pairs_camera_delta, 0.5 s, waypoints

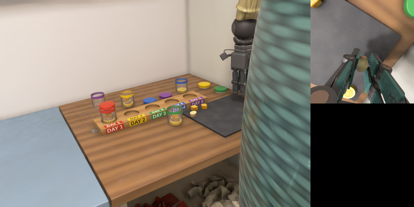R 329 -56 1023, 8 91 40, 71 -33 62, 20. Base. Camera 447, -8 -91 -40

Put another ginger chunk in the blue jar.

position x=-143 y=-62 z=+105 rotation rx=+0.1 ry=-0.1 rz=+0.2 grip=-1 | base forward=+0 left=+0 turn_left=+0.0
